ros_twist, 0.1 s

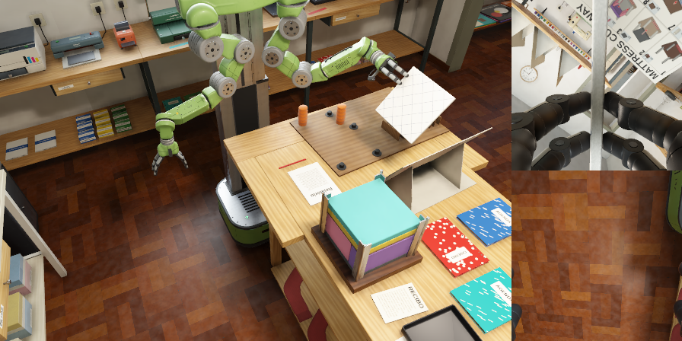R 128 -473 806, 2 -14 -99, 0 99 -14, 126, tips 18 -74 147, 18 74 147, -18 74 147, -18 -74 147. L 512 467 1212, 100 2 -8, -7 77 -64, 5, tips 19 11 146, 18 -10 146, -18 -11 146, -18 11 146. Base. Camera 1530 -565 2070, -67 25 -70, 40 92 -6

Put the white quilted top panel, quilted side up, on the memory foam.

right_twist: {linear: {x: 0.000, y: 0.000, z: 0.000}, angular: {x: 0.00, y: 0.00, z: 0.00}}
right_gripper: {position: 0.126}
right_thumb: {thumb_x: 0.000, thumb_y: 0.000, thumb_z: 0.000}
right_index: {index_x: 0.000, index_y: 0.000, index_z: 0.000}
right_middle: {middle_x: 0.000, middle_y: 0.000, middle_z: 0.000}
right_ring: {ring_x: 0.000, ring_y: 0.000, ring_z: 0.000}
left_twist: {linear: {x: 0.147, y: -0.167, z: 0.060}, angular: {x: -0.46, y: 0.06, z: 0.02}}
left_gripper: {position: 0.000}
left_thumb: {thumb_x: 0.000, thumb_y: 0.000, thumb_z: 0.000}
left_index: {index_x: 0.000, index_y: 0.000, index_z: 0.000}
left_middle: {middle_x: 0.000, middle_y: 0.000, middle_z: 0.000}
left_ring: {ring_x: 0.000, ring_y: 0.000, ring_z: 0.000}
cmd_vel: {linear: {x: 0.000, y: 0.000}, angular: {z: 0.00}}
